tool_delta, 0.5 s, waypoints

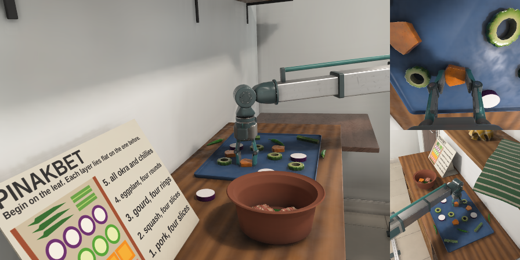R 147 428 1115, 0 100 0, 92 0 -39, 42. Base. Camera 447, -2 26 96, 100 8 0

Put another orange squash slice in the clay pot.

R484506449500500500497 B500500500
